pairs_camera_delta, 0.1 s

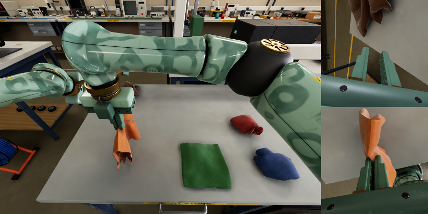R -121 53 360, 1 72 69, 100 2 -3, 3. L -307 -64 544, 0 4 100, -1 100 -4, 20. Base. Head 0 43. Camera 1268, 0 -73 -68

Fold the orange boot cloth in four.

R: position x=-7 y=+16 z=-13 rotation rx=-0.2 ry=+0.0 rz=+0.0 grip=-3 | L: position x=+0 y=-2 z=+3 rotation rx=+0.2 ry=+0.0 rz=+0.0 | base forward=+0 left=+0 turn_left=+0.0
